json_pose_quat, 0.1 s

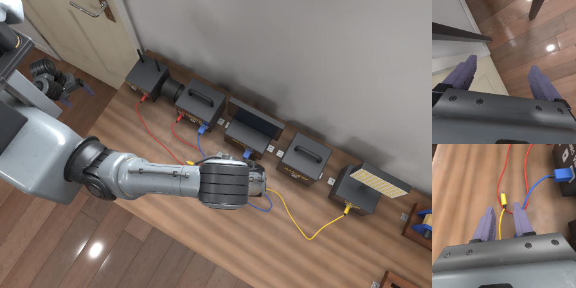R 233 -398 934, -9 77 -63, 99 11 0, 34. L 253 206 777, 4 -32 -95, -79 57 -23, 94. Base. Camera 20 -575 2110, 24 15 -96, 50 -87 -1
{"right": {"position": [0.233, -0.398, 0.934], "rotation": [0.321, -0.600, -0.674, -0.287], "gripper": 0.034}, "left": {"position": [0.253, 0.206, 0.777], "rotation": [0.055, 0.436, -0.884, 0.157], "gripper": 0.094}, "base": [0.000, 0.000, 0.000]}

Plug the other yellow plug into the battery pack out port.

{"right": {"position": [0.232, -0.396, 0.933], "rotation": [0.323, -0.595, -0.678, -0.285]}}
